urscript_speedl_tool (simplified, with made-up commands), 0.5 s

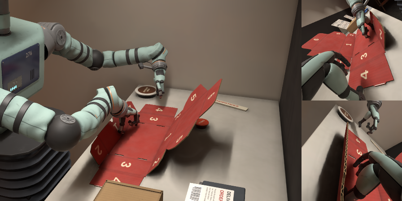R -77 656 1098, 4 100 5, 67 -7 74, 37, tips 12 6 95, 13 73 95, 5 37 62. L 36 617 1298, 4 97 -26, -13 26 96, 36, tips 13 -6 95, 13 -73 95, 5 -36 62. Base. Camera 1467, 0 44 90, 100 0 0

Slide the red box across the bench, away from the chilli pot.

right: speedl(in_tool([-0.002, -0.009, -0.013, 0.00, 0.00, 0.00]), a=5)
right: rq_move(138)
right: set_thumb([0.001, -0.002, 0.000])
right: set_index([0.000, 0.000, 0.000])
right: set_middle([0.000, 0.000, 0.000])
left: speedl(in_tool([0.000, 0.000, 0.000, 0.00, 0.00, 0.00]), a=5)
left: rq_move(140)
left: set_thumb([0.000, 0.000, 0.000])
left: set_index([0.000, 0.000, 0.000])
left: set_middle([0.000, 0.000, 0.000])
set_base([0.000, 0.000, 0.000])
